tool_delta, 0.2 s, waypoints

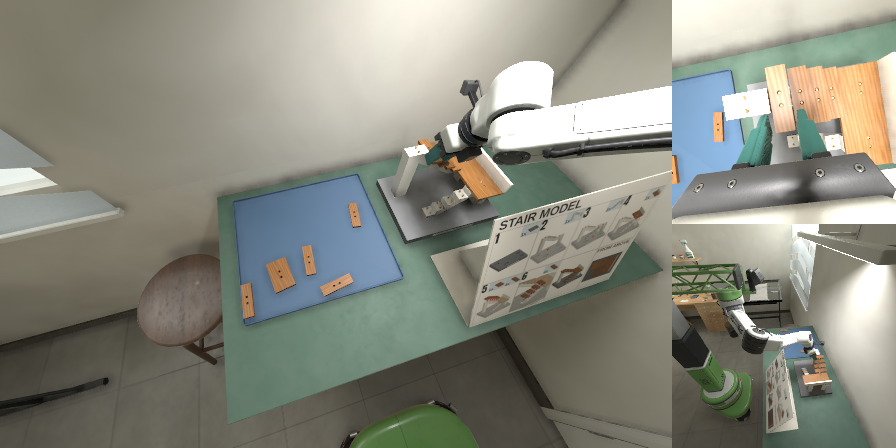R 254 417 433, -12 91 39, 96 0 28, 34. Base. Head -17 60. Camera 612, 0 87 50, 100 0 0

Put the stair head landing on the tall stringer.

R500499484
